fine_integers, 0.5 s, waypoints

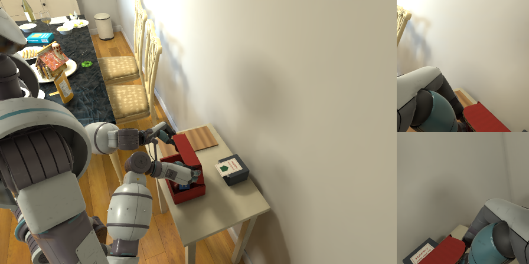R 471 -230 187, 76 6 -64, 13 -99 6, 0, tips 24 47 153, 24 72 156, 9 54 80. L 535 -41 185, 56 -53 -64, -72 -70 -6, 0, tips 25 -44 153, 25 -67 156, 9 -55 81. Camera 33 -686 1015, 51 52 -69, 73 -68 3
47053,-23010,18729,-28339,-2205,-13265,0,2424,4720,15258,2396,7167,15599,861,5436,8036,53497,-4140,18546,23896,-10484,11584,0,2508,-4357,15321,2494,-6722,15564,869,-5464,8062

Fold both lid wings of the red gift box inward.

43697,-21178,14554,-27476,-2902,-16313,0,2316,5727,14860,2674,5293,14966,861,5536,7836,49607,-3750,14402,22333,-10782,14277,0,2257,-5762,14822,2738,-5085,14932,869,-5564,7862
